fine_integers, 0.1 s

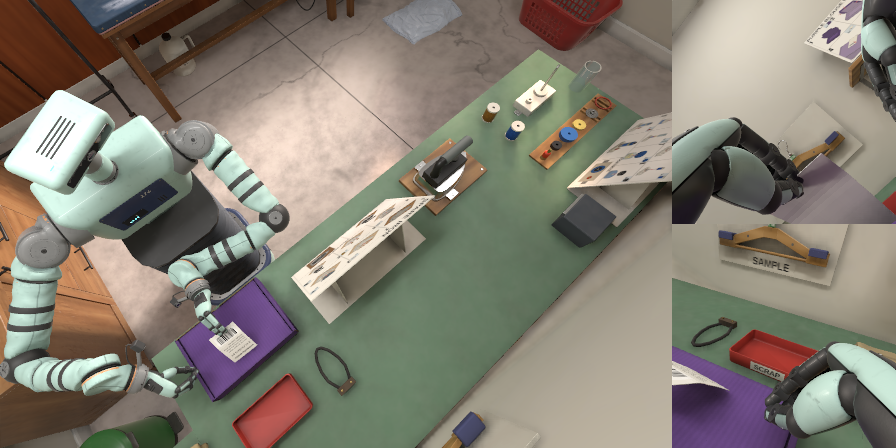R 562 -155 142, 1 58 -82, 100 0 1, 0, tips 12 34 104, 17 42 105, 3 40 104. L 531 -38 162, 87 -1 -50, -50 1 -87, 0, tips 12 -34 104, 18 -41 105, 3 -43 105. Base. Camera 802 185 1078, -30 20 -93, 65 76 -5
56197,-15459,14227,-18722,-18749,-5994,0,1229,3416,10363,1749,4223,10498,332,4024,10427,53111,-3815,16248,-15691,15962,-9226,0,1227,-3449,10353,1793,-4108,10503,311,-4256,10511,0,0,0

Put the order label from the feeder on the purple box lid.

56191,-15457,14230,-18729,-18755,-5984,46,1334,3647,10289,1716,3953,10403,341,3966,10393,52744,-3752,15684,-15904,15796,-9218,0,1775,-5556,9348,1586,-2502,9704,402,-3416,10061,1,-15,0
